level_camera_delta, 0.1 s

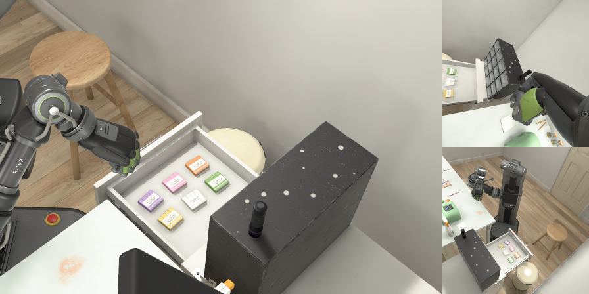R -129 926 699, 0 100 0, 100 0 1, 0, tips 23 45 77, 21 53 110, 6 50 71, -12 46 64, -27 44 58. Camera 1497, 5 78 63, 100 -7 0

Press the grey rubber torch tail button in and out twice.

R508502498t500501499i500500500m500500500r500500500l500500500
